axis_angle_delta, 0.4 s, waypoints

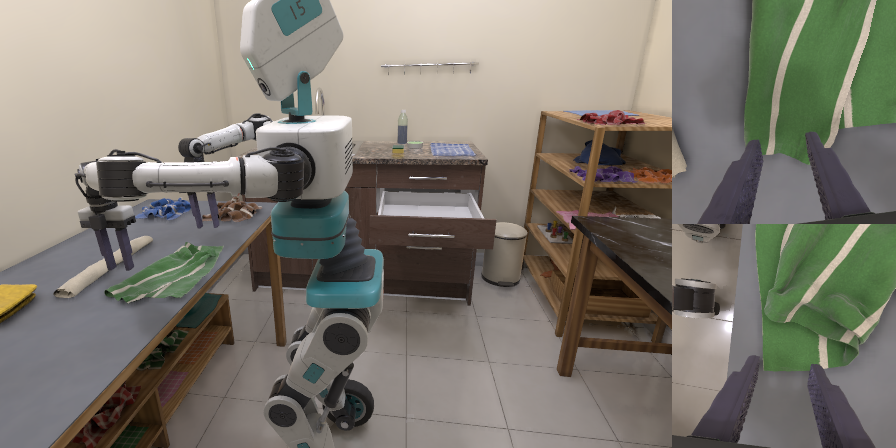R 436 -145 882, -7 0 -100, 100 -1 -7, 49. L 553 157 871, -3 -1 -100, -100 1 3, 44. Base. Camera -192 1058 1351, 14 -93 -35, -99 -15 -2

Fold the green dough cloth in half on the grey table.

right position: 0.0 -0.3 -0.4; rotation: -0.69 -0.72 0.00 0.5
left position: -0.2 0.0 1.9; rotation: -0.40 -0.90 0.18 0.1
base: 0.0 0.0 0.0
